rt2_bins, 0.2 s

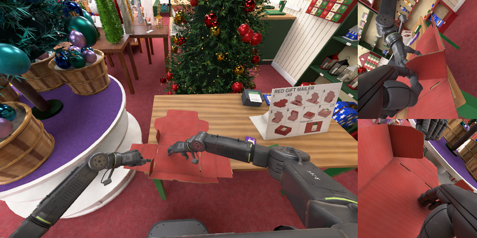R 454 -15 13, 2 3 -100, 30 95 3, 81, tips 13 -9 102, 18 89 104, 4 90 105, -10 90 102, -24 87 86. L 413 172 51, 29 -18 -94, -18 95 -24, 0, tips 27 -66 79, 24 -92 102, 4 -34 54, -9 -32 49, -19 -32 46. Base. Head -3 49. Camera 128 -2 687, 66 -3 -75, -5 -100 0

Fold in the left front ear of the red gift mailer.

0 128 128 128 128 128 128 0 128 128 128 128 128 128 128 128 128 128 128 128 128 128 128 122 110 125 131 130 113 255 128 128 128 128 128 128 128 128 128 128 128 128 128 128 128 128 128 128 128 128
